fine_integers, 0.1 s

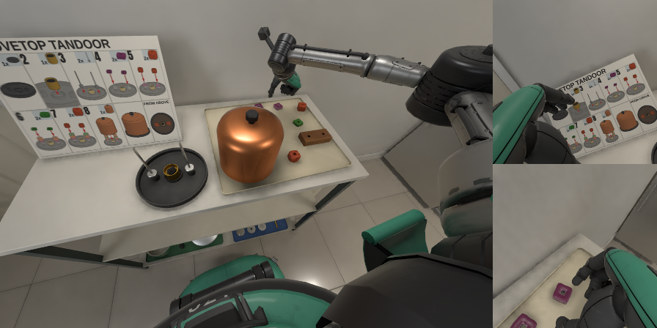R 653 -362 95, 34 9 -94, 22 -97 -1, 29, tips 15 16 124, 15 77 126, 6 43 74, -10 40 66, -22 39 59. L 396 271 365, 34 -25 -91, -94 0 -35, 96, tips 15 12 123, 21 -106 124, 4 -106 125, -13 -107 122, -28 -104 102. Base. Camera 147 -28 444, 53 -24 -81, -34 -94 6
65311,-36239,9520,-30244,-3416,-5421,2922,1543,1600,12445,1525,7715,12580,636,4328,7425,-1010,4026,6616,-2165,3904,5934,39589,27095,36543,-20715,21670,-6536,9600,1512,1200,12309,2106,-10570,12422,400,-10625,12528,-1250,-10686,12156,-2812,-10442,10219,0,0,0

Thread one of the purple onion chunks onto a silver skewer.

65482,-37590,9314,-30289,-3158,-5431,2916,1601,1564,12441,1528,7721,12578,637,4344,7384,-1014,4025,6628,-2067,3863,5849,39582,27130,36490,-20721,21673,-6531,9600,1512,1200,12309,2106,-10570,12422,400,-10625,12528,-1251,-10686,12156,-2812,-10442,10219,-8,-13,-3
